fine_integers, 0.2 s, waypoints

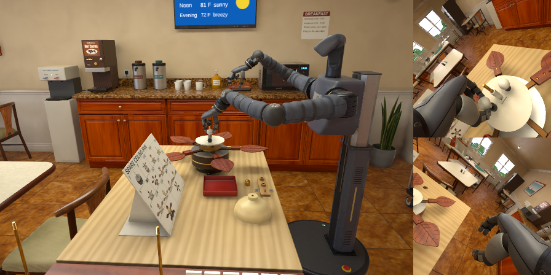R 520 -370 1174, 17 0 -99, 99 0 17, 41, tips 15 19 125, 24 75 125, 6 75 125, -10 40 66, -22 39 60. L 663 36 988, 0 -1 -100, -94 34 -1, 16, tips 15 -25 124, 15 -67 125, 7 -45 63, -10 -43 56, -22 -41 51. Base. Camera 573 1484 1437, 7 -95 -32, -100 -7 -1
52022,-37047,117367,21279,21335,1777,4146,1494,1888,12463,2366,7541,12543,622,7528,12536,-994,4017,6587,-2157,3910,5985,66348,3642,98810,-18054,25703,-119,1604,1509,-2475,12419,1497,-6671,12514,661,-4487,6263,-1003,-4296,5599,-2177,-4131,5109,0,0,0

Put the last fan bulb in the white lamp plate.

52052,-36939,117391,21275,21334,1771,4118,1503,1867,12464,2457,7408,12541,621,7443,12535,-999,4018,6586,-2115,3905,5952,66279,3709,98562,-18057,25710,-253,77,1532,-3524,12151,1630,-5609,12184,661,-4489,6297,-1015,-4323,5578,-2113,-4042,5183,0,2,8
